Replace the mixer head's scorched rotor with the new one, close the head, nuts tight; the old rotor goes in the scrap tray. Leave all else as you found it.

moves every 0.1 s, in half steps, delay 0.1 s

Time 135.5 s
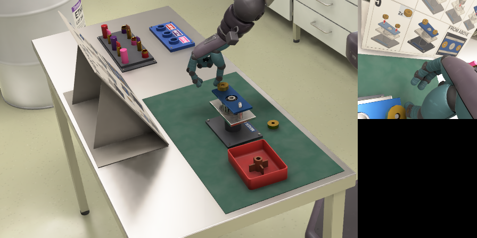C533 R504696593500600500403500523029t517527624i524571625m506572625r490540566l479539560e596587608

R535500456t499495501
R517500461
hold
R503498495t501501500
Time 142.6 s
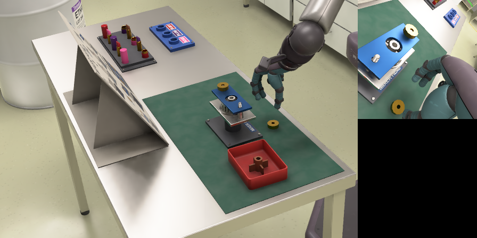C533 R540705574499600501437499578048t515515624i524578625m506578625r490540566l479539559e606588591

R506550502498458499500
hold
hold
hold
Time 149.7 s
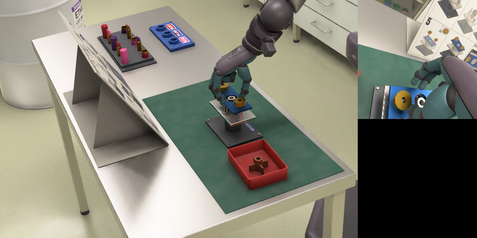C533 R517695567500600500400500504033t510524624i524572625m506572625r490541565l478540558e603586602

R481500453t504496501
R459500467t505500500
R447498485t507505500l500499501
R450498516t505509500
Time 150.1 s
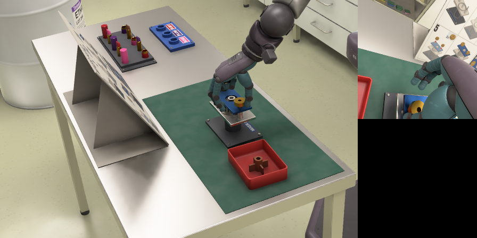C533 R515695560501600500400501503047t514510625i524572625m506572625r490540566l479540559e601587599

R466498539t501512499
R494498551t498511499
R520498555t494507499
R543500539t492501500
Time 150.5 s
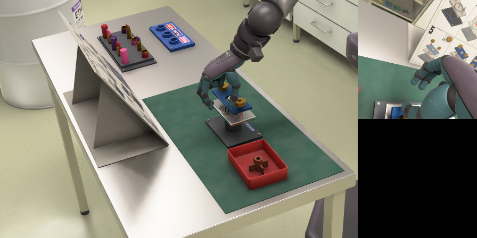C533 R509695565500600500400500504030t522527623i524572625m506572625r490540566l479539560e598588600

R557502520t492495501
R551502489t494491501
R537502467t498488502
R507500454t501489502
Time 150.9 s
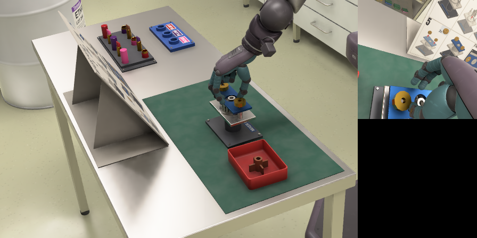C533 R517695567500600500400500504030t510527623i524572625m506572625r490540566l479539560e603586602

R481500453t505492501
R458500466t507497501
R446500487t509503500e458518493
R451498515t507509500e467512506
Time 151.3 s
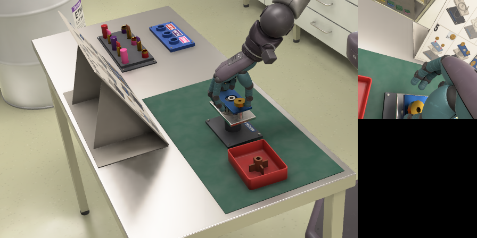C533 R515695560501600500400501503048t513509625i524572625m506572625r490540566l479539560e601587599

R466498539t503512499e481502516
R495498553t499512499e504492519
R520498555t494509499e520486521
R544500542t491503500e532484517
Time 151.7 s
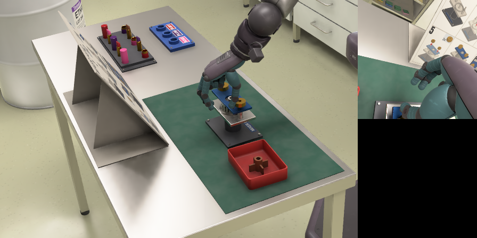C533 R509695564500600499400500504031t524526623i524572625m506572625r490540566l479539560e597588600

R556502521t490496501e535484509
R551502489t492490502e528490498
R539502468t497487502e518496488
R528502470t501488502e511500488
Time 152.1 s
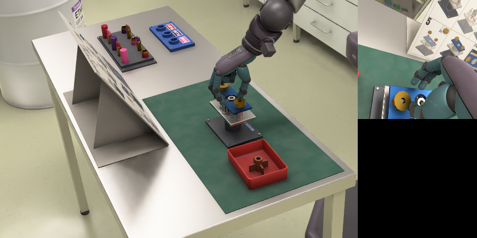C533 R517695568500600500400500504029t510528623i524572625m506572625r490540566l479539560e603586603

R521500480t504491501e509498494
R513500495t505496501e507498500
R508498503t503502500
Rt502504500
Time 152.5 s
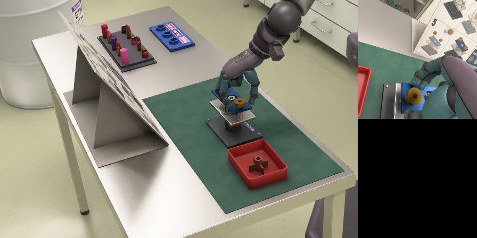C533 R520696564500600500400500504040t513517625i524572625m506572625r490540566l479539560e605585601

hold
hold
R495498504
R487500501
R476500486
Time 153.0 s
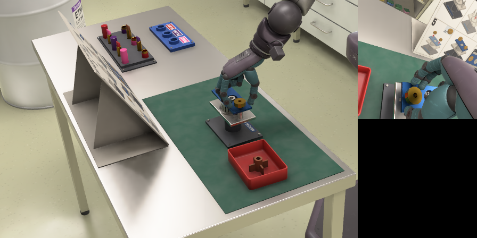C533 R520695564500600500400500504036t515521625i524572625m506572625r490540566l479539560e605586601

R465500473
R454498475t501503500
R446498490t502508499
R451498518t501512499
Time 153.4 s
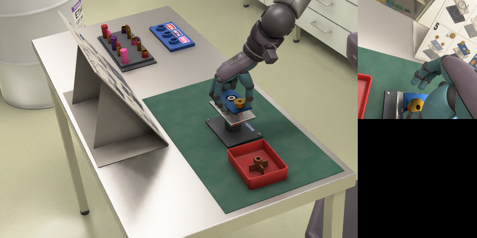C533 R517696561501600500400501504043t513514625i524572625m506572625r490540566l479539560e601588599

R467498541t498512498
R495498553t497508499
R523500552t496503499
R545498533
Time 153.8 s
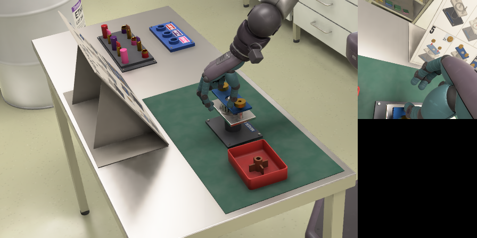C533 R509696564501600500400501504030t517526624i524572625m506572625r490540566l479539560e597589600

R554500513t498497500
R548500487t499494501
R533500467t500492502
R506500453t502492502
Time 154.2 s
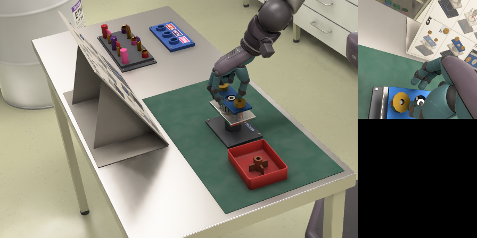C533 R516696568500600500400500504028t512529623i524572625m506572625r490540566l479539560e603586602

R481500450t506493502
R457500463t508498501
R445498484t510505500
R449498514t506511499
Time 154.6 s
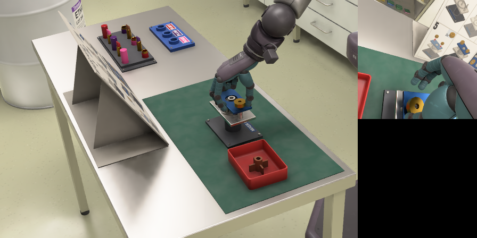C533 R516696561501600500400501503046t512511625i524572625m506572625r490540566l479539560e601588599

R465498537t502513499
R493498553t498511499
R520498560t495507499
R546500546t493502500
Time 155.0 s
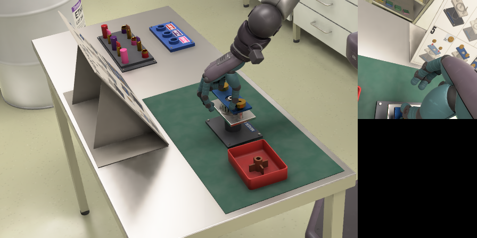C533 R509696564500600500400500504032t523525624i524572625m506572625r490540566l479539560e597589600

R563500521t492497501
R557500484t494494501
R540500462t498494501e517496492
R521500466t500495500e504500491
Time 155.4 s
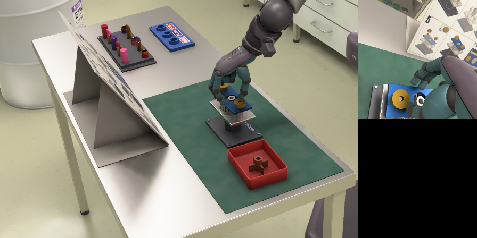C533 R518696569500600500400500504030t514527624i524572625m506572625r490540566l479539560e604586602

R511500481t502496500e501500496
R505498496t502498500e501500498
Rt501500500
hold
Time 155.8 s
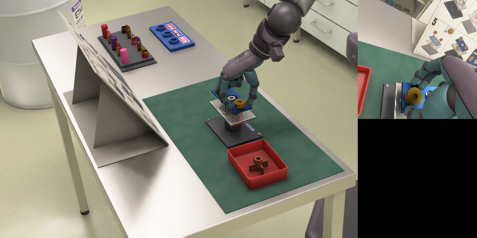C533 R520696564500600500400500504036t514521624i524572625m506572625r490540566l479539560e605586601

hold
Rt500505500i500495500m500496500
hold
Ri500495500
Rt500501500i500494500m500496500
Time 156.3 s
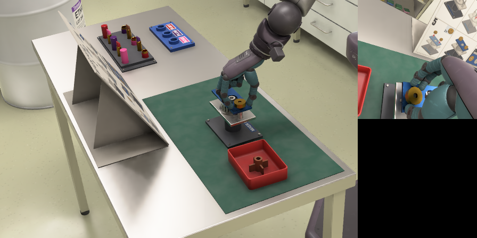C533 R520696564500600500400500504029t515525624i524568626m506569625r490540566l479539560e605586601

Rt500499500i500495500m500496501
Ri500499500
Rm500496500
Rm500494500
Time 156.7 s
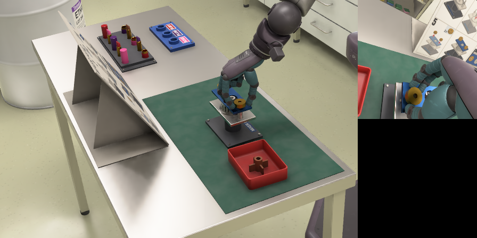C533 R520696564500600500400500504026t514524624i524566626m506565626r490540566l479539560e605586601

Rt501506499i499495499m500497499l500500499
Rt502516496i499490497m500493496r500501498l500501498
Rt503525492i498486496m500489494r500500497l501500497
Rt503527491i498486495m500487494l501501497
R503498502500506500500t502518495i498490497m500491496r500500497
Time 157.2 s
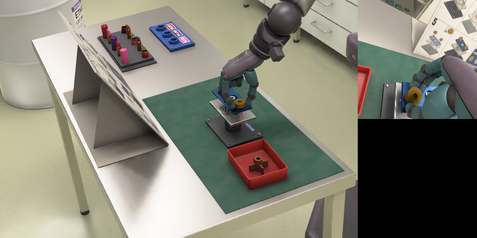C533 R520696564500600500400500504022t515526624i524564625m506563625r490541564l479539558e605586601

R501498503500540500500r500500497l501500497
R501498503500576500500l500500498
R502498501500604500500t502520494i498489496m499490496r500500497l500500498
R502498501502614501500t502519495i498489497l500500498
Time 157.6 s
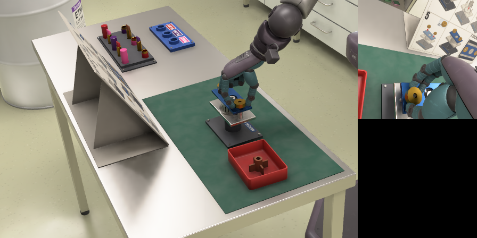C533 R520696564501600500403501522022t515526624i524564625m507563625r491540561l479539555e605587597

R502498501502618501500m499491497r499500497l500501498
R502498501500618500500t503522493i498488496m500490496r499501498l500501498e453550434
R501498503500618500500t504525492i498487496m500488495
R501498503500616500500t504526491r500501499l500501499
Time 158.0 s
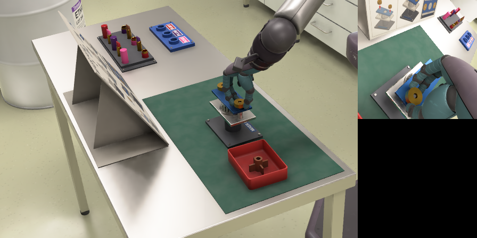C533 R520696564500600500439500579022t514526624i524563625m506563625r490540558l479540553e600594585

R502498501500616500500r500501499l500501499
R501498503498616499500
R501498503498610499500
R499498502498600499500i497486495r500501499
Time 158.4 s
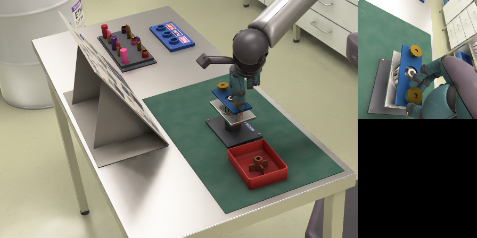C533 R521696564499600500504500600021t514527624i525563626m506563625r490541557l478542551e590604576

R499498502498582499500
R499498502498564499500
R501498503498540499500t507525492m499486494r500501499
hold
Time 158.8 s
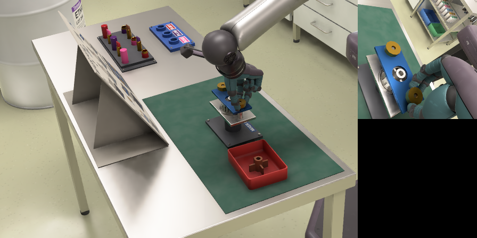C533 R521696564500600500554500584021t511527624i524563625m506564625r490542556l478542551e582611574

hold
hold
R501498503500526500500t510525491m500487494
R499498502500548500500
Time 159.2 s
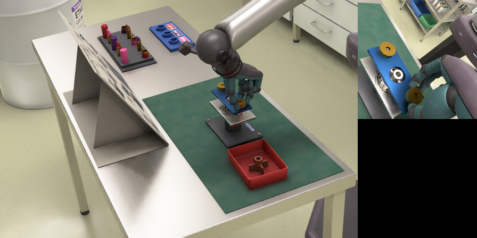C533 R521696564500600500561500579021t511527624i524563625m506564625r490543556l478542551e580612575

R499498502500560500500
R499498504499554502500
R501498503497536501500
R502498501
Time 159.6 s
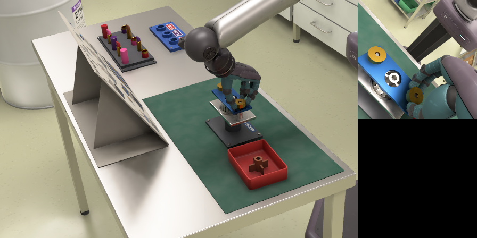C533 R520696564500600501581500559021t514528623i525563625m506565625r490543556l478542551e577615576

hold
R502498501500502500500
Rt508524492m499485494
hold
Rt507518495i497490497m500488496
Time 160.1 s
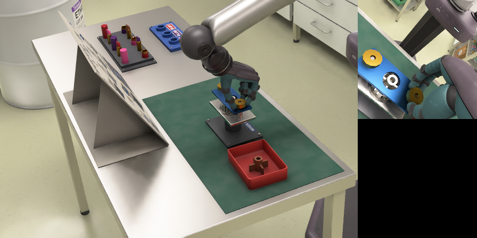C533 R520696564500600500585500552021t514528623i525562625m506565625r490543556l478542551e576615577

Rt502506499i499497499m500496499
Rt500499500i500501500m500501500
Rt500497500i500503500m500503500
Rt500495500i500505500m500505500
Rt501484500i501518500m500516499r500498504l501498502
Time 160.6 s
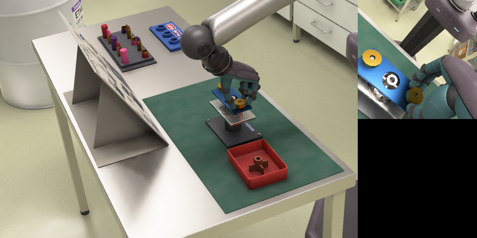C533 R520696564500600500585500552025t513526624i525565625m506567626r490543556l478542551e576615577

Rt501481500i499525499m500519499r500499503l501497503
Rt502486500i499518499m500515499r500498507l500498505
Ri499507500r500499504l500499504
Rm500501500
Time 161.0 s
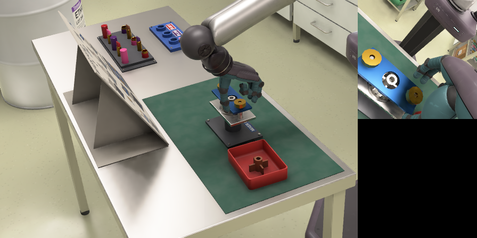C533 R520696564500600500585500552064t515508624i524588625m506586625r490541561l478539555e576615576

Rr500500502l501500502
Rr500500502
Rl500500502
Rr500500502l500500502
Rr500500502
R502492501500494500500
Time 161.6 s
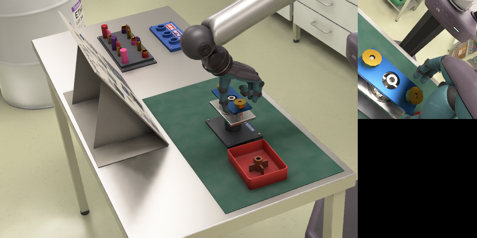C533 R520696564500600500585500552064t515507624i524587626m506586625r490540565l479539559e576615577

R502482501500486500500
R503466502500470500500e514482505
R505452506500456500500
R510444517500436500500
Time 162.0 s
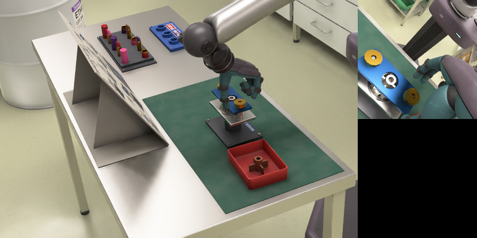C533 R521693564500600500579500561064t515507624i524587626m506586625r490540566l479539559e577614577

R517442529500420500500
R524448539500408500500
R531452546500404500500
R535458551500404500500
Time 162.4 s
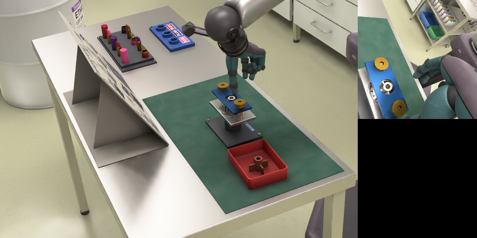C533 R523683568500600500542500591064t515507624i524587626m506586625r490540566l479539559e587604579

R536462554500406500500
R536468554502408501500
R534470550502414501500
R528476541502430501500
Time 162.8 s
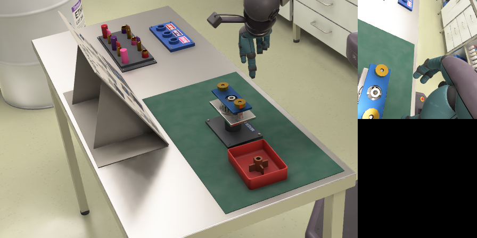C533 R529677577500600500487500599064t515507624i524587626m506586625r490540566l479539559e603590590

R520482531500450500500
R512490518500472500500
hold
hold
